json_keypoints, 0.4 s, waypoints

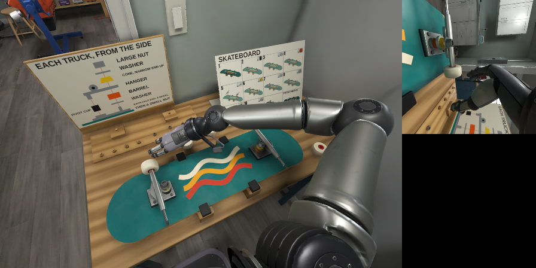R 456 -63 158, 54 32 -78, -26 94 21, 68, tips 13 -1 104, 20 80 106, 5 79 105, -8 34 56. Base. Head -25 52. Camera 119 -34 635, 56 -26 -79, -42 -91 0
{"arm": {"points": [392.3, -102.1, 252.2, 468.1, -104.9, 149.3, 444.9, -21.9, 167.6], "thumb": [12.7, -1.1, 104.5], "index": [19.9, 79.8, 105.6], "middle": [5.4, 79.4, 105.4], "ring": [-8.3, 33.8, 55.5]}, "base": [0.0, 0.0, 0.000], "head": [-0.435, 0.906]}

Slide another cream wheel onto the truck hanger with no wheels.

{"arm": {"points": [438.2, -128.3, 260.7, 506.0, -146.6, 153.8, 451.2, -77.4, 144.0], "thumb": [12.7, -1.9, 104.5], "index": [19.9, 79.4, 105.6], "middle": [5.4, 79.0, 105.5], "ring": [-8.3, 34.1, 54.8]}, "base": [-0.1, 0.0, 0.000]}
